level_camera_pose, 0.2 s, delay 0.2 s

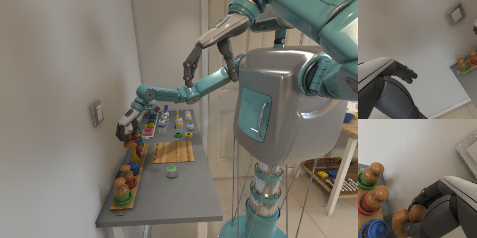R -247 379 740, -11 99 1, -75 -7 -66, 19, tips 15 28 124, 24 61 125, 6 63 125. L 76 78 447, 0 100 0, 98 0 21, 96, tips 15 12 123, 21 -106 124, 4 -106 125. Base. Camera 570, -2 37 93, 100 5 0
R438595435489599501425493434019t500500500i500500500m500500500 L519520362500600500598500521096t500500500i500500500m500500500 B500500500

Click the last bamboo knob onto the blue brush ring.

R437613433489599501425492434004t501512497i499495498m500495498
